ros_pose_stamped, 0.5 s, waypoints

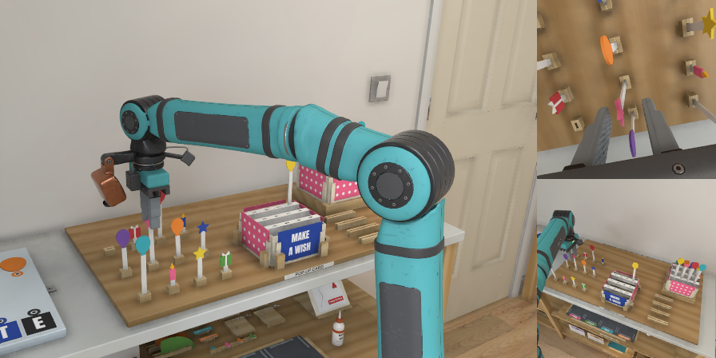R 683 -7 138, 0 0 -100, -92 40 0, 35. Base. Camera -136 785 654, 51 -78 -35, -83 -56 4
pose: {position: {x: 0.6828, y: -0.0075, z: 0.1381}, orientation: {x: 0.548, y: -0.836, z: 0.002, w: 0.001}}
gripper: {position: 0.0347}
base: {forward: 0.0000, left: 0.0000, turn_left: 0.000}

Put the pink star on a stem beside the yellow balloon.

pose: {position: {x: 0.6844, y: -0.0081, z: 0.1369}, orientation: {x: 0.548, y: -0.836, z: 0.001, w: -0.001}}
base: {forward: 0.0001, left: 0.0001, turn_left: 0.000}
